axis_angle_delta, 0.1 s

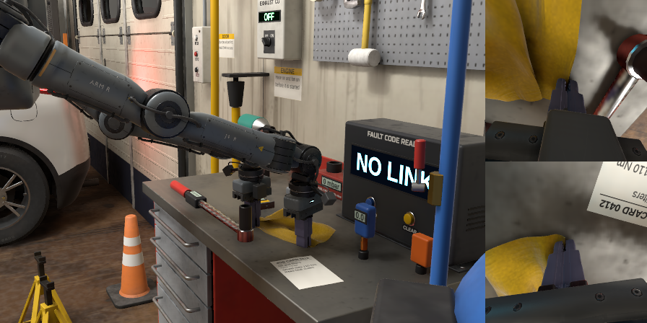R 683 -167 15, 4 2 -100, -87 -48 -4, 3. L 609 3 15, 4 1 -100, -95 -30 -4, 5. Base. Camera 180 -1297 493, 29 93 -22, 96 -29 0

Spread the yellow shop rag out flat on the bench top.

right position: -0.3 0.0 0.6; rotation: 0.05 0.95 -0.30 0.7; gripper: 0.0
left position: -0.2 0.2 0.6; rotation: 0.28 0.95 0.12 0.4; gripper: 0.0
base: 0.0 0.0 0.0
